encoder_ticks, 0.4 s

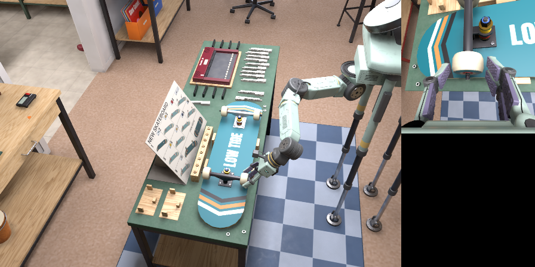R joints -33 108 -98 65 -109 87 101, 646 607 116, 63 13 -77, -1 -98 -17, 64. Torso joints 600. Base. Camera 552 1506 1346, 21 -66 -72, -97 -23 -7
1678,3282,929,2783,802,3037,3196,64,600,0,0,2048

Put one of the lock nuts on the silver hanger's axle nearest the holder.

1694,3307,949,2827,821,3066,3211,64,600,0,0,2048
